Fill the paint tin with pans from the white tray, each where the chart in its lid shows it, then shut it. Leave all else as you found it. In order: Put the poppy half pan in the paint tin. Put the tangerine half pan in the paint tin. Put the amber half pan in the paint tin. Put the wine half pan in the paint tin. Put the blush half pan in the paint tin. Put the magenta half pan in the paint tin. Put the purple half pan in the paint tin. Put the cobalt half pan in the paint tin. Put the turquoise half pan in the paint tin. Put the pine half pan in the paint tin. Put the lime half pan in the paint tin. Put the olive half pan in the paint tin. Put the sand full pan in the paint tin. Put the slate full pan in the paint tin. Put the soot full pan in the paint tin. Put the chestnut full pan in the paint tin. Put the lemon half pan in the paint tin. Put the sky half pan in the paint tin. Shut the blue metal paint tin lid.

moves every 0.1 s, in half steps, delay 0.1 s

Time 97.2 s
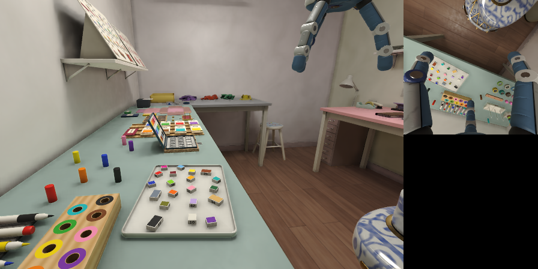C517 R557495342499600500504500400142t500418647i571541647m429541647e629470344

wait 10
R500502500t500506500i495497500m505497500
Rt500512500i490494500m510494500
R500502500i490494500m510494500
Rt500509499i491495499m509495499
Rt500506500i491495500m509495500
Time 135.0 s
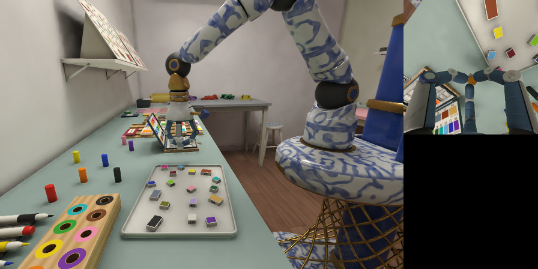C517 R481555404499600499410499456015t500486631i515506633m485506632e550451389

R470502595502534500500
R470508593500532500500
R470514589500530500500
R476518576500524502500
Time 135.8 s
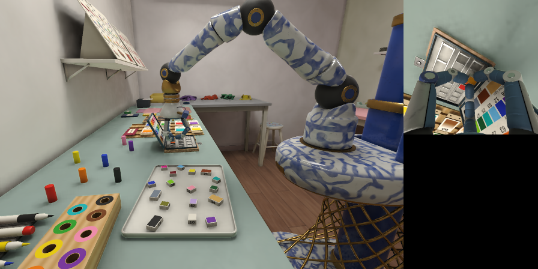C517 R472561432500600500401500486015t500486631i515506633m485506632e538462401

R500508504
hold
hold
hold
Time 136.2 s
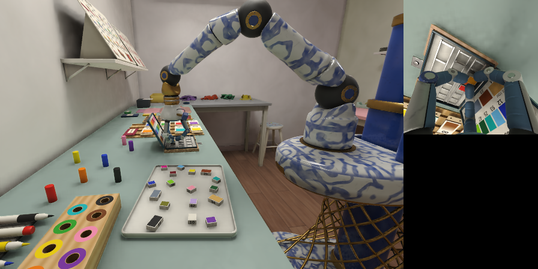C517 R472562433499600500401499486015t500486631i515506633m485506632e537462402

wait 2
R500502498500502500500
R502508498500508500500
R502510498500510500500
R502510500
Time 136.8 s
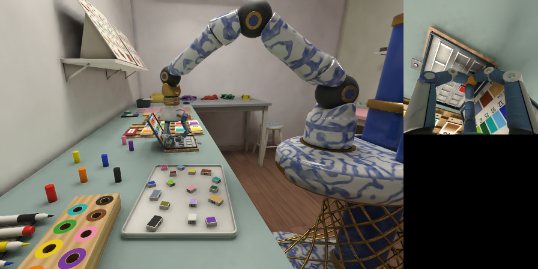C517 R472563432499600500400499490015t500486631i515506633m485506632e537463401

R500508500
R500508500
R500506500e499504492
hold
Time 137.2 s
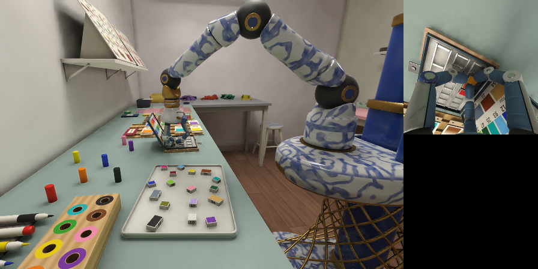C517 R472565432499600500400499491015t500486631i515506633m485506632e536464401

hold
hold
Rm504500498
Rt500498501i497501498m502501499
Rt500496501i501503499m499503500
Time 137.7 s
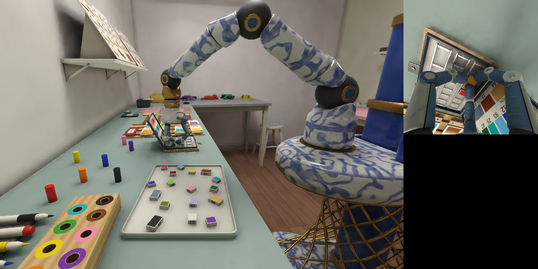C517 R472565432499600500400499491015t500485631i515506632m485506632e536464400

Rt500495502i502504500m498503501
Rt500497501m498503501
Rm498503501
R498496500
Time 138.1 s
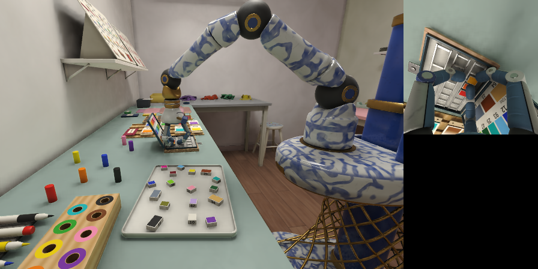C517 R472565432499600500400499491021t500481632i516510632m484509632e536464400

R496492500
R496490502t500505500i496498500m504498500
R494492501m504497500
Rt500505500m504497500
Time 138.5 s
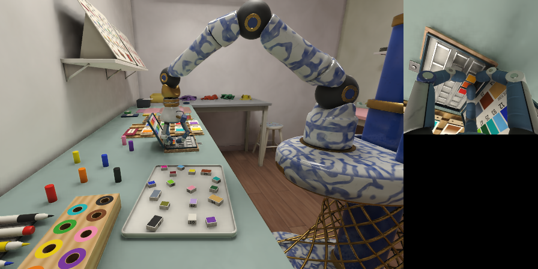C517 R471563432499600500400499491017t500484632i514508632m485509633e536464400

R498500502t500504500i496497500m504497500
Rt500504500i496497500m504497500
R500502500t500501500i498499500m502499500
Rt500501499i497498498m503498498
